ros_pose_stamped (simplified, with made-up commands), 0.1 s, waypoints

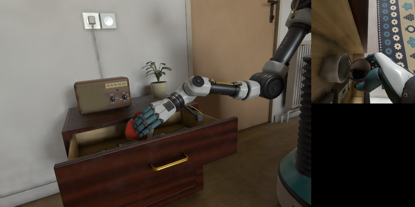R 789 -219 102, 76 -23 -61, 46 85 25, 69, tips 16 7 124, 21 91 125, 4 91 125, -12 88 122, -27 91 109. Camera 868 351 337, -21 -95 -24, -97 24 -9
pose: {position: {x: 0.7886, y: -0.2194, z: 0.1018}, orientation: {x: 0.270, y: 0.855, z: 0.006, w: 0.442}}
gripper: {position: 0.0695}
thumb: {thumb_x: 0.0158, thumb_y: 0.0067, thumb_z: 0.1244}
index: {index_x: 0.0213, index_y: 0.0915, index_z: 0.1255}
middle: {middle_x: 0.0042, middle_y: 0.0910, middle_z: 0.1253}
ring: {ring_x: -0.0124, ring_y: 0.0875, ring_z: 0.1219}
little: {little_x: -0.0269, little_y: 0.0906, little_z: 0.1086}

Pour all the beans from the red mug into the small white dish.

pose: {position: {x: 0.7862, y: -0.2174, z: 0.1018}, orientation: {x: 0.248, y: 0.846, z: -0.007, w: 0.471}}
gripper: {position: 0.0553}
thumb: {thumb_x: 0.0142, thumb_y: 0.0405, thumb_z: 0.1184}
index: {index_x: 0.0209, index_y: 0.0763, index_z: 0.1257}
middle: {middle_x: 0.0038, middle_y: 0.0825, middle_z: 0.1242}
ring: {ring_x: -0.0124, ring_y: 0.0840, ring_z: 0.1219}
little: {little_x: -0.0262, little_y: 0.0901, little_z: 0.1088}
